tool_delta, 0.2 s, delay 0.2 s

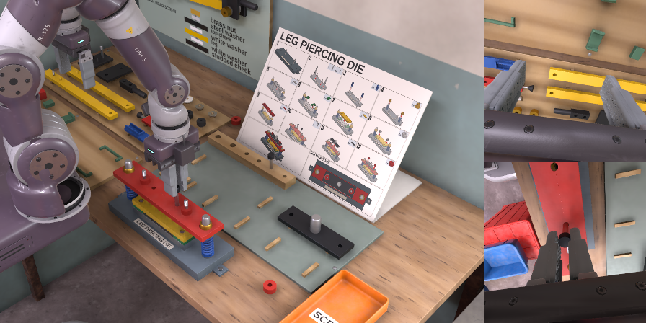R -133 790 950, 0 100 -1, 71 1 70, 14. L -406 777 1356, 0 100 1, -71 0 70, 94. Base. Camera 934, 0 61 79, 100 0 0

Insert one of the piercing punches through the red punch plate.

R501501532500500500486 L500500500500500500500 B500500500
